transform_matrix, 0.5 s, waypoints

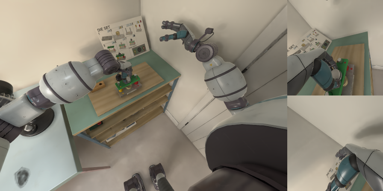R 679 -373 365, 56 83 -1, 83 -56 6, 119, tips 21 -14 152, 30 130 154, 6 130 155. L 653 -122 125, 1 -1 -100, -78 63 -1, 34, tips 21 -28 153, 30 -83 155, 6 -82 154. Base. Camera 167 -28 653, 50 -22 -84, -40 -92 0
right matrix: -0.039 0.829 0.558 0.679 0.041 -0.556 0.830 -0.373 0.998 0.056 -0.013 0.365; gripper: 0.119; thumb: 0.021 -0.014 0.152; index: 0.030 0.130 0.154; middle: 0.006 0.130 0.155
left matrix: -0.625 -0.780 0.008 0.653 -0.780 0.625 -0.011 -0.122 0.004 -0.014 -1.000 0.125; gripper: 0.034; thumb: 0.021 -0.028 0.153; index: 0.030 -0.083 0.155; middle: 0.006 -0.082 0.154
base: 0.000 0.000 0.000

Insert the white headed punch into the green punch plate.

right matrix: -0.039 0.829 0.558 0.680 0.042 -0.556 0.830 -0.373 0.998 0.056 -0.012 0.366
left matrix: -0.625 -0.780 0.005 0.652 -0.780 0.625 -0.010 -0.121 0.005 -0.010 -1.000 0.124; gripper: 0.040; thumb: 0.021 -0.024 0.154; index: 0.030 -0.086 0.155; middle: 0.005 -0.086 0.154
